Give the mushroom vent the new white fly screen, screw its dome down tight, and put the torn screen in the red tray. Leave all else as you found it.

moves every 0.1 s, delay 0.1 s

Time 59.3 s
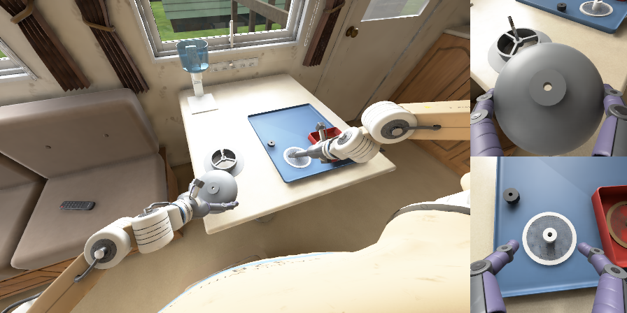C551 R564620351489582556598500518086t500449646i500551647e622539302 L482624313543562566584500446126t500579643i500421643e408602232 E478551

R499502502t500514500i500489500
R500507505i500489500
R500512509t500506500i500489500
R499514510t500504500i500488500
R498514509t500511500i500488500
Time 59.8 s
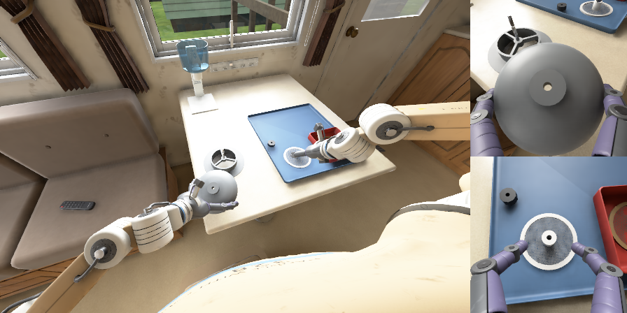C551 R564623353489582556598501518062t500462646i500540647e621540303 L482624313543562566584500446126t500579643i500421643e408602232 E478551

R498511507t500512500i500488500
R499507505t500513500i500487500
R499503503t500513500i500487500
Rt500506499i500492498
Rt500519492i500473488
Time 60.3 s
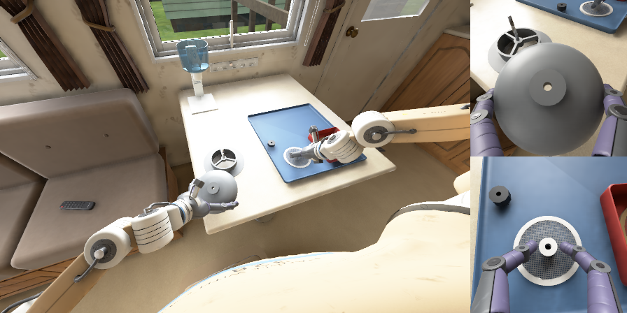C551 R563629357489582556598500518027t500478647i500522647e619542306 L482624313543562566584500446126t500579643i500421643e408602232 E478551

Rt500531483i500457473
Rt500538477i500450463
Rt500537476i500449461
Ri500449460
R500498499
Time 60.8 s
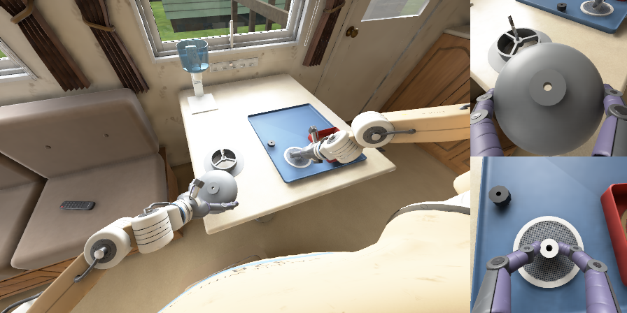C551 R563629357489582556598501518017t500484644i500518645e619542306 L482624313543562566584500446126t500579643i500421643e408602232 E478551

Rt500536477
hold
hold
R500491498
R499482498
R494471498500499500500
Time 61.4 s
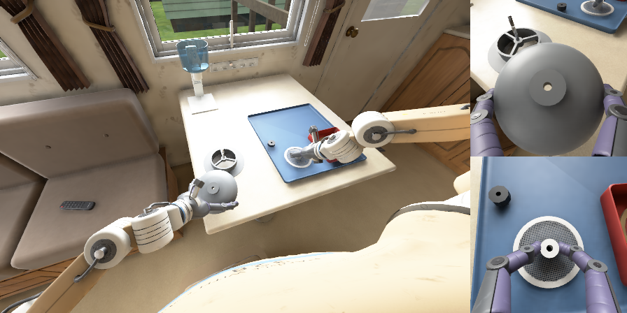C551 R563629357489582556598501518017t500484644i500518645e619542305 L482624313543562566584500446126t500579643i500421643e408602232 E478551

R488464499500498499500e493486509
R474463498500496499500e481481521
R460468497500493499500e470480530
R448476496500490499500e460481535
R441482496500487500500e456482535
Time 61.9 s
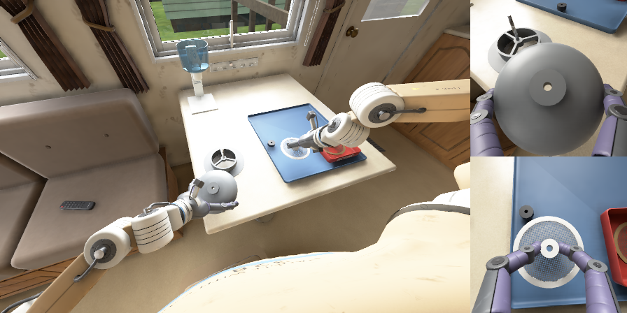C551 R554612357486582556597500524017t500484644i500518645e614534311 L482624313543562566584500446126t500579643i500421643e408602232 E478551

R439485495500486500500
R439485495500485500500
R438486495500485500500
R440490495500486500500
R437493495500486500500
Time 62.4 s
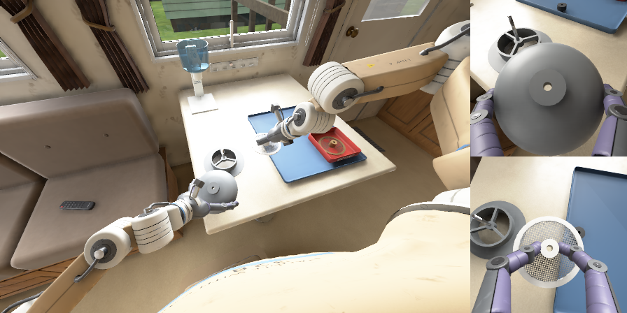C551 R523605355474582551588500547017t500484644i500518645e591527326 L482624313543562566584500446126t500579643i500421643e408602232 E478551

R439496495500488501500e454497511
R442499495500490501500
R449503495501493501500
R462507496501496501500
R475508497
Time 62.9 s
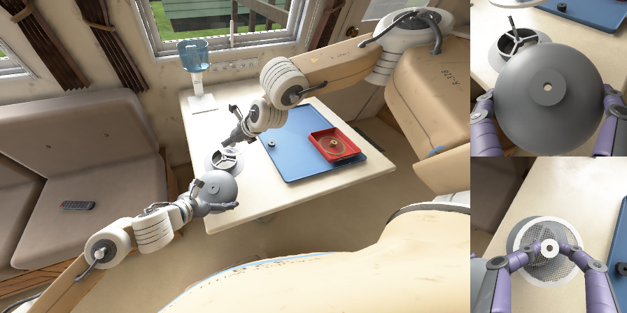C551 R493605353464582544578500563017t500484644i500518645e567526331 L482624313543562566584500446126t500579643i500421643e409602232 E478551

R488505498
R497500499500500500500
hold
hold
hold
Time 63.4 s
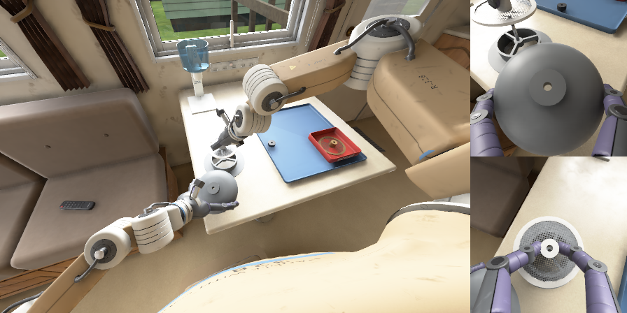C551 R486607352463582544577500564017t500484644i500518645e560528331 L482623313543562566584500446126t500579643i500421643e409602232 E478551

hold
R501499499
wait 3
R500500498
R501501498
R501502498
R500502498
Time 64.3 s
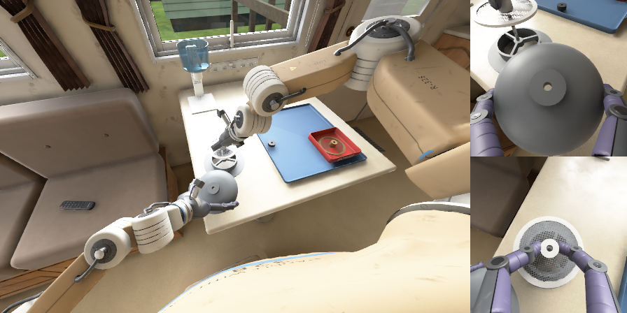C551 R487608352463582544577500564017t500484644i500518645e561528331 L482624313543562566584500446126t500579643i500421643e409602232 E478551

R500502499
R500503499t500535478i500448459
R500503499
R500505499
R500508499
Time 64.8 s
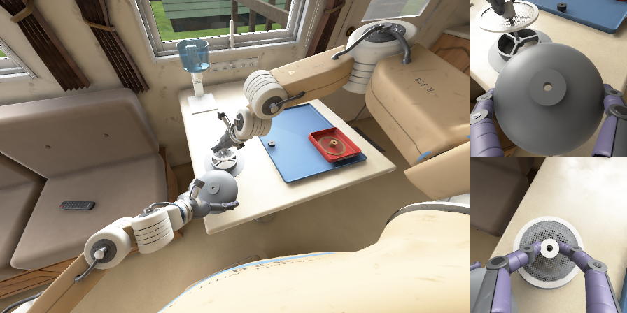C551 R487610352464582544577500564017t500484644i500518645e561530332 L482624313543562566584500446126t500579643i500421643e409602232 E478551

R500511498
R500513498
R500513499
R500513499
R501518499
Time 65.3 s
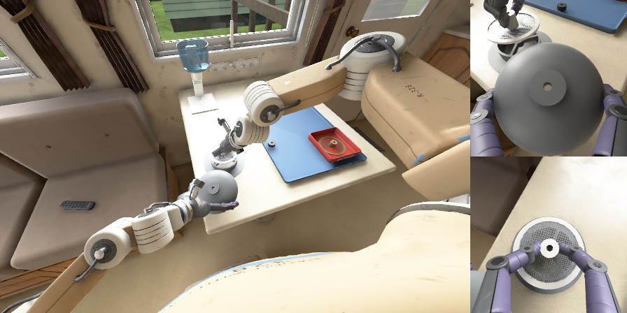C551 R486615352463582544577500564017t500484644i500518645e560534332 L482624313543562566584500446126t500579643i500421643e409602232 E478551

R501522499t500536477i500449461
R500515500
R500507498
R500503498
hold
